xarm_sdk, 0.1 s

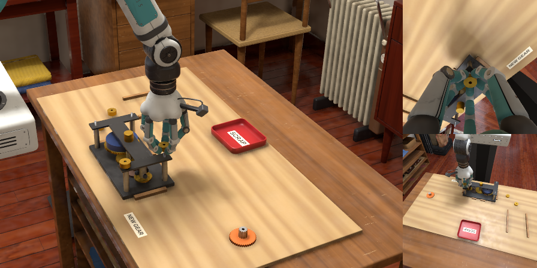R 475 -23 884, 0 0 -100, -97 26 0, 19, tips 0 -17 146, 17 -6 147, 11 15 146, -10 14 146, -16 -4 146. Base. Camera -70 -1248 1748, 39 75 -53, 89 -46 1
arm.set_servo_cartesian([474.6, -22.5, 884.0, 179.9, -0.1, -105.1])
arm.set_gripper_position(105)
arm.move_thumb(0.0, -17.4, 145.8)
arm.move_index(17.4, -6.5, 146.9)
arm.move_middle(10.6, 14.8, 146.4)
arm.move_ring(-10.3, 14.3, 146.3)
arm.move_little(-16.3, -4.2, 146.1)
base.move(0.0, 0.0, 0.0)

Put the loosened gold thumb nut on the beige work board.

arm.set_servo_cartesian([482.4, -26.3, 897.3, 179.9, -0.2, -119.6])
arm.set_gripper_position(24)
arm.move_thumb(0.0, -2.3, 137.6)
arm.move_index(-4.7, 5.6, 131.8)
arm.move_middle(-2.6, -4.2, 132.4)
arm.move_ring(6.6, -3.7, 131.3)
arm.move_little(3.7, -0.1, 134.1)
base.move(-0.1, -0.1, 0.0)
